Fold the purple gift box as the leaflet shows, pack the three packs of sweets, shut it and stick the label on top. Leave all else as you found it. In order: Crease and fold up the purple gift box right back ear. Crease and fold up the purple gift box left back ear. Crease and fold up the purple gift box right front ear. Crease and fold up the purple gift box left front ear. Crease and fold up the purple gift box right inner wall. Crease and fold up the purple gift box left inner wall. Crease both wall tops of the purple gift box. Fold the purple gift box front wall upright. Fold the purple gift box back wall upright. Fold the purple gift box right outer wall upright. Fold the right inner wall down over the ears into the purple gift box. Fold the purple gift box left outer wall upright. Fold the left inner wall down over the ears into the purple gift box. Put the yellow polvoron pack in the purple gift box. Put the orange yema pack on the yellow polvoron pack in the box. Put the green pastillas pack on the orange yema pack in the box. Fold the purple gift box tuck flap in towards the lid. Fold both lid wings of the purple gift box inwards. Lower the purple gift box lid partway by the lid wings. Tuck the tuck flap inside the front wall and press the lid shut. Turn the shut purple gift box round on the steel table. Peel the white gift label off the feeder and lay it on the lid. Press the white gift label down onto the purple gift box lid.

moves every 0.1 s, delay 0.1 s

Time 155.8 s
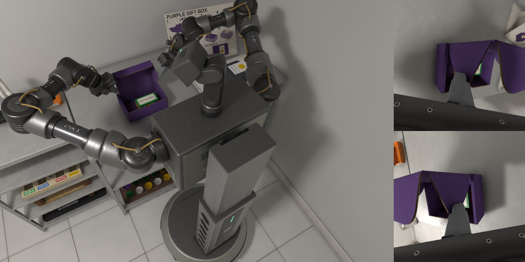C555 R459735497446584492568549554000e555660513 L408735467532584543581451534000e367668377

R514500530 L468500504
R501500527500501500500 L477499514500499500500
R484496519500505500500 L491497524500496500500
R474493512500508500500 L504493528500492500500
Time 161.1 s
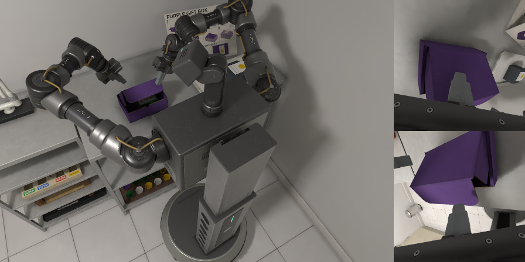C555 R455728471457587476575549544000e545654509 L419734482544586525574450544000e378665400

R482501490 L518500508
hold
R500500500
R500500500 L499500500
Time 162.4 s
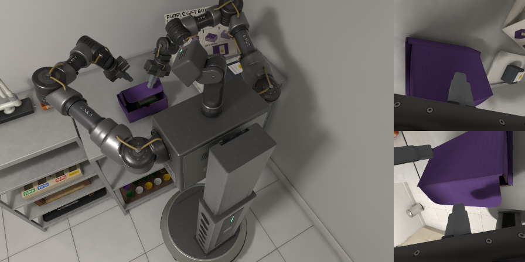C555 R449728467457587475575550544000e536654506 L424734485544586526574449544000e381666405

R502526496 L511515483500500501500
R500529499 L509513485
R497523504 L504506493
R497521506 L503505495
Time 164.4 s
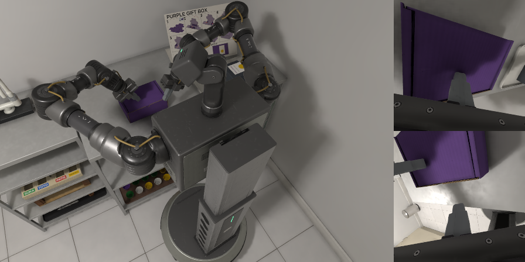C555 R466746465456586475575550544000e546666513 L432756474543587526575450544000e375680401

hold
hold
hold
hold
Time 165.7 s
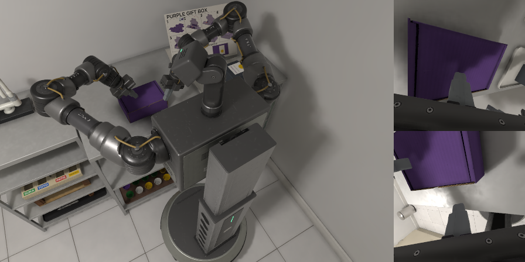C555 R465749467461589477577546545000e543666513 L427752476542587525575451544000e376676402

R499521508502500497500 L455501530497499505500
R499522505501500498500 L460511525498499504500
R499521503 L468520519499499504500
R499518502 L482529509
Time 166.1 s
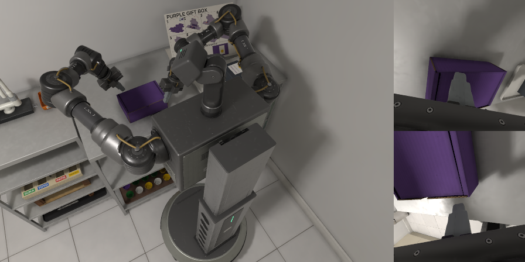C555 R465758471465591479578541547000e539670512 L409753487537590522577457547000e383674410

R499513502 L494529501
R497507505 L503520494
R496502509 L505507490
R499500513 L503500486
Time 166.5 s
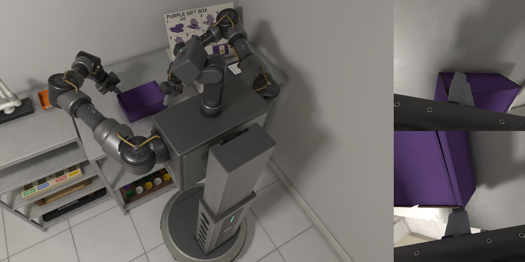C555 R464764472465591479578540547000e538674513 L405763489535591521578459548000e384680413

R502500517 L498500482
R503500523 L497500477
R502500528 L498500472
R499500532 L501500468
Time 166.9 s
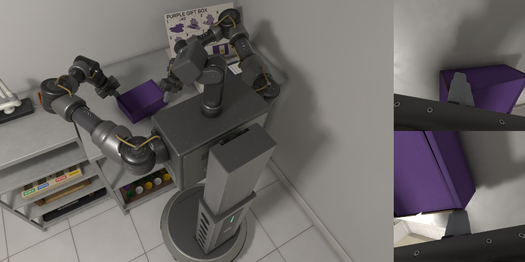C555 R464764479465591479578540547000e541675514 L405763482534591522578459547000e379680406

R496500532e504497501 L505500467e486496475
R492500531 L509500468
R488499530 L512500470
R484500529 L516500471
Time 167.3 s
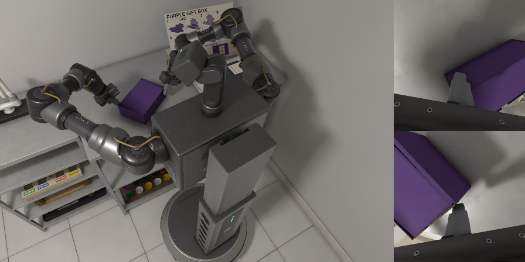C555 R462764492465591479578540547000e543674514 L407764469534591522578459547000e373679395

R481500527 L519500473
R477500524 L523500475499501500500
R475500521 L525500479
R477499516 L523500484
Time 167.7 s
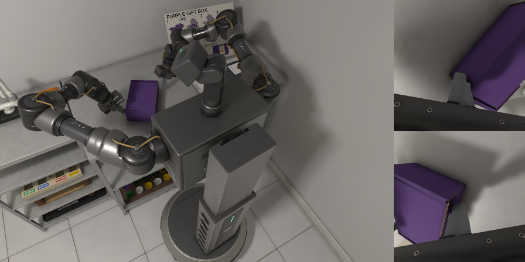C555 R454764503466591479578540547000e536675513 L415764458534591522578459547000e369679388

R481499512 L519500489
R489500506 L512500494
hold
R500500500
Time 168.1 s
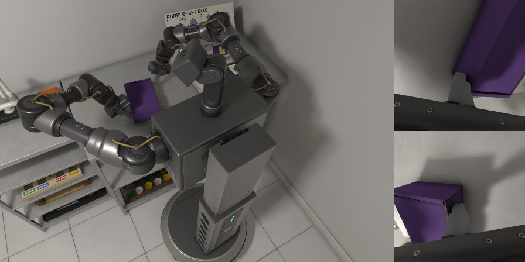C555 R446763507466591479578540547000e528677510 L423764453534591521578460547000e369680388

hold
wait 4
R501500499
hold
hold
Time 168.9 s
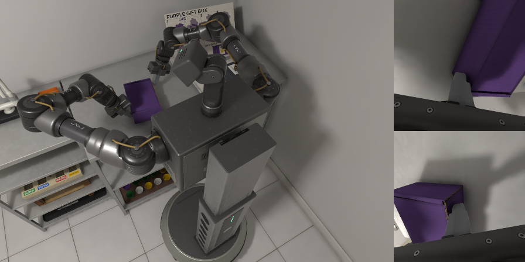C555 R446763507465591479578540547000e529677510 L423764453535591521578459547000e369680388

R500500500
hold
R503492501 L498496499
R509478503 L493489497
R521465505500501502500 L491477497
R535460506500503504500e547473509 L494464497e499475489
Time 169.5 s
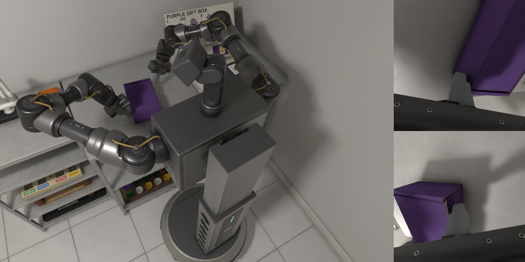C555 R448760508465592479578540547000e531674510 L422762453535591521578459547000e369679386

R550468507499505506510e566482512 L501463500497491501510
R559481506498507509507e580494511 L510474505492475503509
R564494505497509511509 L515487509488462504517
R565500504497509511500 L515492511487457505500
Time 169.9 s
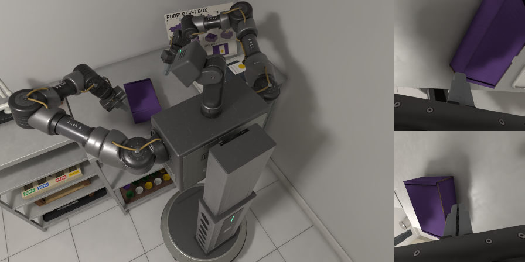C555 R466747511457588481578547542009e556667515 L421749452530593522571463560000e370669386

R564501504498509511500 L514493510487457505517
R564500503498509511500 L514493508487457505500e532478541
R565500502498510512505 L514492507486457505511e534480540
R565500503498510512500 L515491508486457505500e538478538
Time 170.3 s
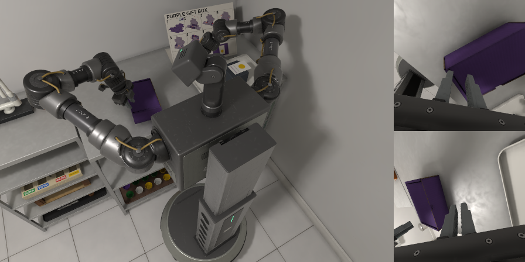C555 R492747513441579485574560530008e593674514 L427746457512598517524481595025e379662401

R566501504498510512503 L514492508488461505505e537478532
R565501504498509511500 L510494506491468504500e531481523
R565501503498510511503 L506497503494479502500e522488515
R564500502498510511500 L502498501497490501500
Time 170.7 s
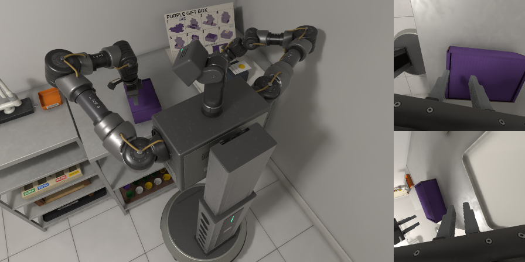C555 R519747515427568492566573518016e626684497 L433743460501600503472497596038e393654414

R564500503498510512503
R565500504498510512500
R565500504498510512503e533518440
R566501504498510511500e525515443 L500500500500500500500
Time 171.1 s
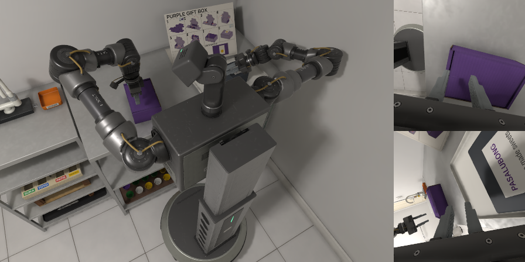C555 R545747517416555502555583507022e647692472 L433743460500600500464500593038e396652416

R565501503499510512503e519514447
R564500503499509512500e513511454
R559501503498508510500
R548500503498507508500
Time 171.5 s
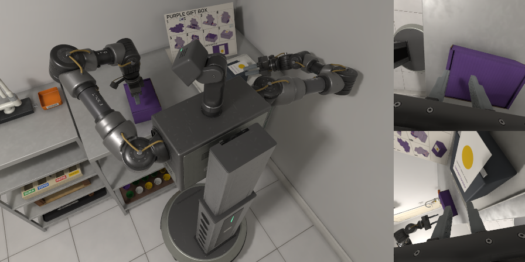C555 R572748519409540513540592498028e657698450 L433743460500600500464500593038e396652416

R531500502499505506500
R515501501
R503500501500501500503
hold
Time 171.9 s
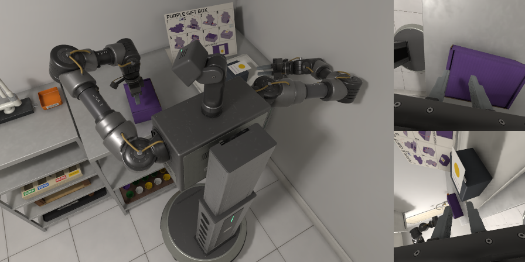C555 R586748520407532519532595494028e658700443 L433743460500600500464500593038e396652416

R499500500500500500500
hold
L500500500
hold
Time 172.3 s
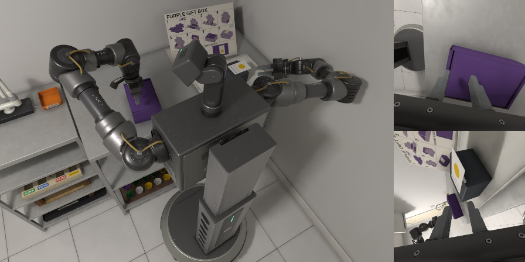C555 R586748521407532519532595494031e658700443 L433743460500600500464500593038e396652416

hold
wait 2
R499499499
hold
hold
